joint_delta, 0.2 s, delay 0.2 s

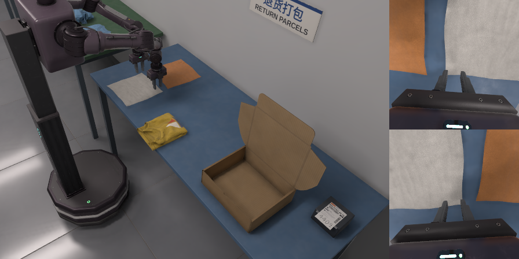R joints 79 10 -119 62 -57 4 55, 532 -83 845, 0 0 -100, 100 1 0, 31. L joints 75 19 -109 64 -62 -4 48, 530 123 846, 0 0 -100, -100 -1 0, 30. Torso joints 849. Base. Camera -287 -1461 2042, 45 55 -70, 80 -61 4

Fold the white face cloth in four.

R472470470449535513496500 L470479490453529500480500 B500500500
